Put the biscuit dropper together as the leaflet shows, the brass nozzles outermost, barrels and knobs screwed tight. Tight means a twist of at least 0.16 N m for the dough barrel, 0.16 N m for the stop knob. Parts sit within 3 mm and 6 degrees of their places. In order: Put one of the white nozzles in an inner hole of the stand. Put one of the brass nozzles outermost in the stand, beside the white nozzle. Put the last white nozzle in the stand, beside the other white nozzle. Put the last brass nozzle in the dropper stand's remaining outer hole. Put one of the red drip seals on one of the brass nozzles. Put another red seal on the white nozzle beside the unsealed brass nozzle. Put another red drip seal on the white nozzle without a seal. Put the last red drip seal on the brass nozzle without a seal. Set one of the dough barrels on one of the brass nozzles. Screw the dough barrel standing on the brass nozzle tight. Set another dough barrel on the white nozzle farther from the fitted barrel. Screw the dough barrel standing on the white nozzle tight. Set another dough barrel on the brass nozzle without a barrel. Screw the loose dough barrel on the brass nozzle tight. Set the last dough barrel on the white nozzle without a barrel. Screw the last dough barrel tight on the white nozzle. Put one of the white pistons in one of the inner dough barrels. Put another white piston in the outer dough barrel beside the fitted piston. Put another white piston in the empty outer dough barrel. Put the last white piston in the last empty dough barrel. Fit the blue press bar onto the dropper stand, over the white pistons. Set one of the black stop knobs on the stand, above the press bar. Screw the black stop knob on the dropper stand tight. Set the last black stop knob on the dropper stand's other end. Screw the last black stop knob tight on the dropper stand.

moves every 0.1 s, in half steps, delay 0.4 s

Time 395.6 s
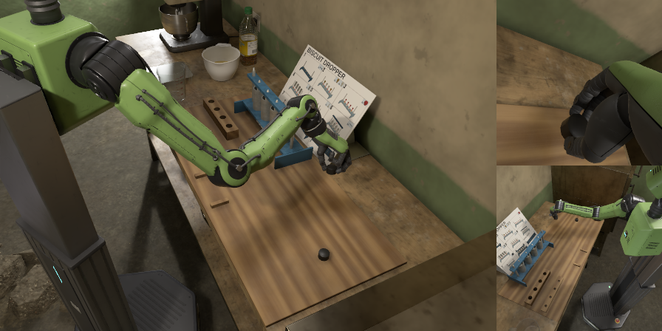C542 R563702481500599484600498493024t515528624i524567625m506567625r490542556e489669436

R451452595501460503500
R455456588502462501500
R461464579502466501500
R466474568502472501500
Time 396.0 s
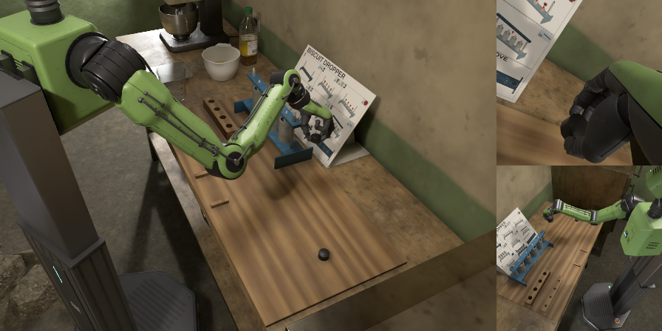C542 R552690502504599485597499525024t515528624i524567625m507567625r490543556e487671448

R469482559502476501500
R476496544502482501500
R485514526502490501500
R494518513
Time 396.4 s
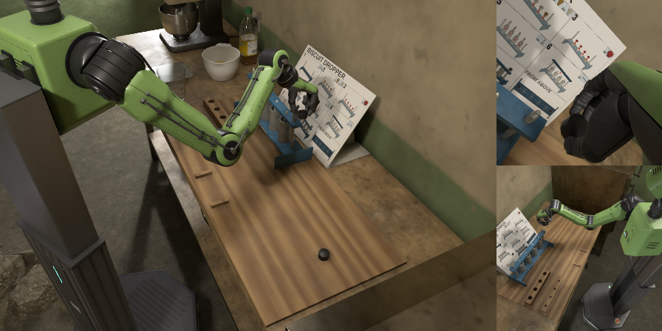C542 R544682519507599487588500548024t515528624i524567625m507567625r490543556e484671461

hold
R500502500500500500500
hold
hold
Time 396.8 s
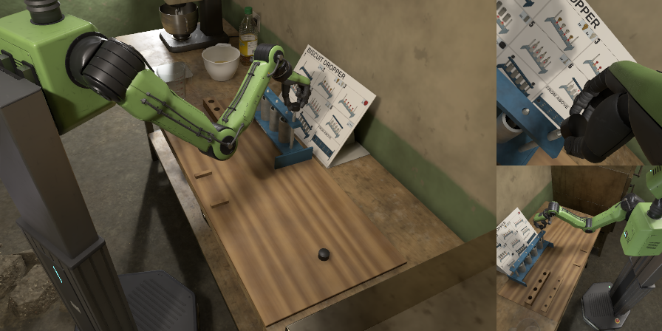C542 R541683526508599489583500556024t515528624i524567625m507567625r490543556e481672465

R498504499503506502500
R498506499507512504500
R500506500
R500508500
R500508500
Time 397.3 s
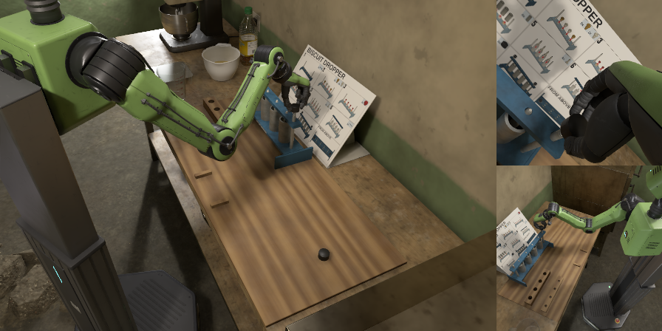C542 R541683526507599489584500555024t515528624i524567625m507567625r490543556e481672465

R498508499
R498506499
R500506500
R499506502
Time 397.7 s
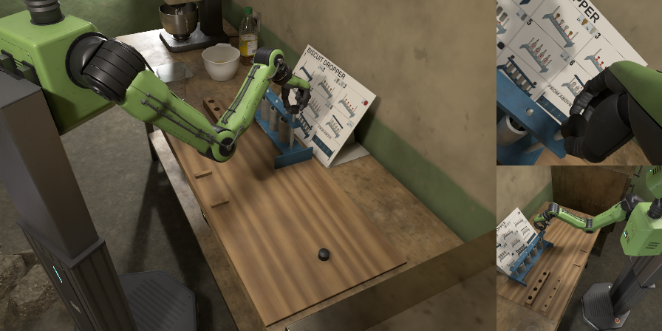C542 R541685526505599491586500552024t515528624i524567625m507567625r490543556e480673465

R497504501
R498500499500500500500
hold
R497500501
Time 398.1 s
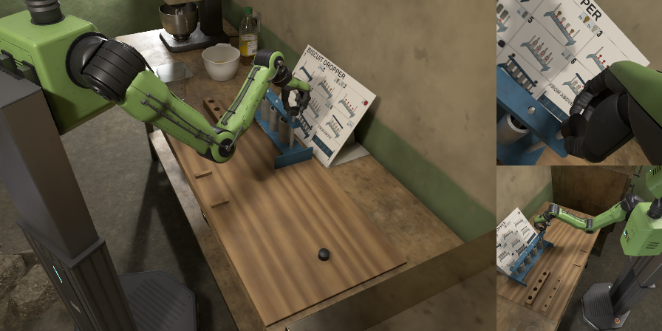C542 R541687526505599491586500552024t515528624i524567625m507567625r490543556e480673464

hold
Rt502512497i499493499m499493498
Rt501504499i500498499m500498499
Rt500499500i500501500m500501500
Rt500498500i500502500m501502500
Rt500497500i500503500m500503500
Rt500496500i500504500m500504500
R500500500t500494500i499505500m500506499r500498504
Ri499503500m500504499r500497506
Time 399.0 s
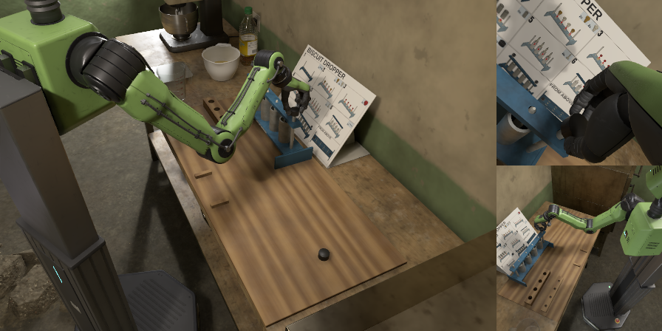C542 R541687526505599491586500552027t515527624i525569625m506569626r490543556e480673464

Rm500502500r500498507
Rr500500506
R500500500498496499500
R499500502489476491500t500499501r500500502
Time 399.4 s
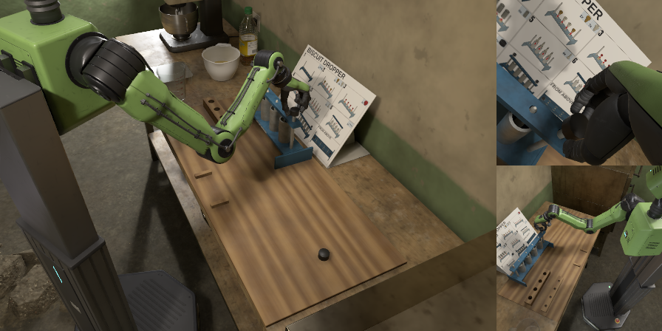C542 R540687526505599491586500552036t515523624i524573625m507573625r490542557e480673464

R495500504479456481500r500500501
R493502503472446477500
R493504503470444476500
R493504503471446474500
